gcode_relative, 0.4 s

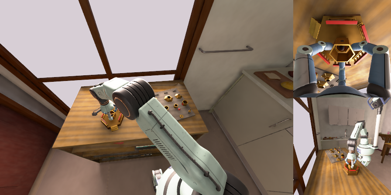R 455 431 58, -3 -1 -100, 97 23 -3, 50, tips 0 -33 140, 29 17 136, -29 16 136. Base. Head -6 50. Camera 47 202 715, 64 -7 -77, -11 -99 0

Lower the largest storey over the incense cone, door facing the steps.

G91 G1 X-0.1 Y0.1 Z-11.5 A0.0 B0.0 C0.0 S35.6
